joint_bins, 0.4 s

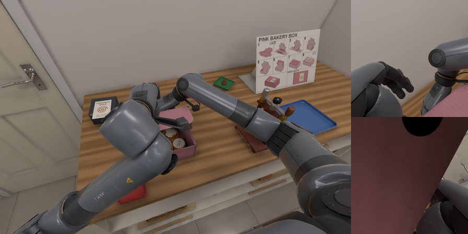R joints 40 42 -37 89 85 -63 -56, 617 -110 925, 17 9 -98, 7 99 10, 93, tips 17 -8 123, 29 102 125, 6 102 125, -17 102 121. L joints 33 13 -53 130 -13 -97 56, 473 -64 1133, 39 -18 -90, -90 14 -41, 62, tips 17 -7 123, 27 -86 125, 6 -86 124, -16 -87 121. Torso joints 713. Base. Head -17 47. Camera 126 -23 1467, 65 -19 -73, -29 -96 0

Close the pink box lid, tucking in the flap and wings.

124 131 129 135 127 129 131 249 128 128 128 128 128 128 128 128 128 128 128 128 118 135 120 125 119 143 134 167 128 128 128 128 128 128 128 128 128 128 128 128 128 128 128 128 128 128
